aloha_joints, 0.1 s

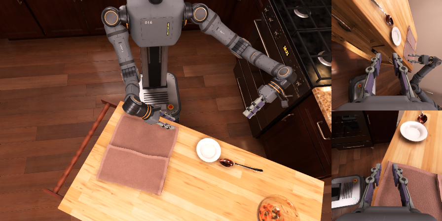R joints 42 -12 86 38 -108 -55, 590 25 964, 12 72 -68, 99 -16 0, 30. L joints 38 52 75 94 -90 15, 599 388 1016, 47 -67 -57, 2 -64 77, 30. Torso joints 618. Camera 1002 -78 1948, -44 8 -90, 11 99 3
[0.666, 0.910, 1.309, 1.649, -1.570, 0.254, 0.28, 0.737, -0.213, 1.493, 0.665, -1.885, -0.962, 0.28, 0.618]

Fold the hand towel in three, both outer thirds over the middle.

[0.666, 0.909, 1.308, 1.649, -1.570, 0.254, 0.28, 0.735, -0.224, 1.469, 0.652, -1.870, -0.994, 0.28, 0.618]
